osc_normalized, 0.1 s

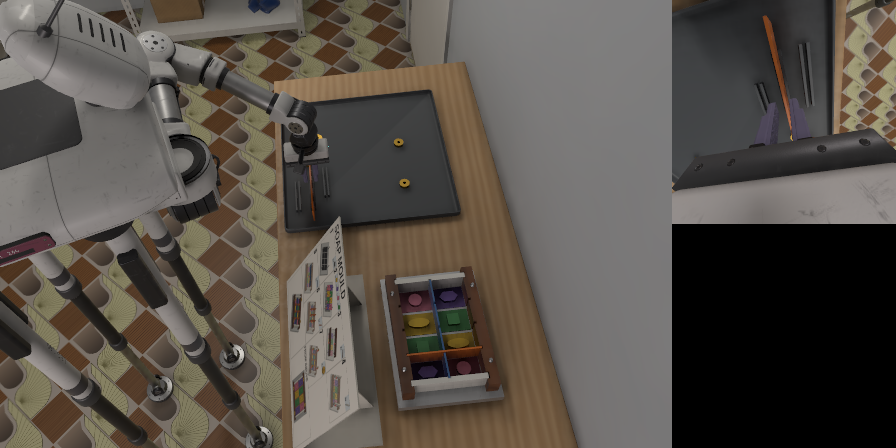R 537 168 72, 0 0 -100, -96 29 0, 17. Base. Camera 297 -845 1336, 16 55 -82, 93 -37 -7

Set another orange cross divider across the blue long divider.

[-0.001, 0.001, -0.005, 0.000, 0.000, 0.000, 0.70, 0.000, 0.000, 0.000]
